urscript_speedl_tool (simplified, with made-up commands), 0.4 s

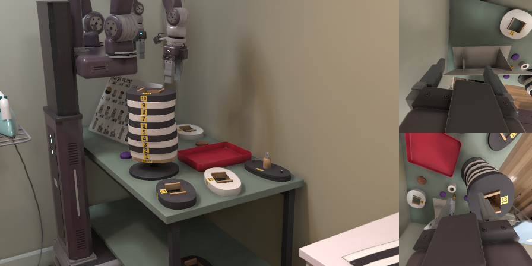R -100 297 1712, -10 99 3, -44 -1 -90, 58. L -311 286 2334, -1 100 0, 51 1 -86, 94. Base. Camera 1366, 0 28 96, 100 1 0

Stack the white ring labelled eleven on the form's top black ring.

right: speedl(in_tool([0.023, -0.251, 0.085, 0.04, -0.01, 0.38]), a=5)
right: rq_move(98)
left: speedl(in_tool([0.000, 0.000, 0.000, 0.00, 0.00, 0.00]), a=5)
left: rq_move(0)
set_base([0.000, 0.000, 0.000])
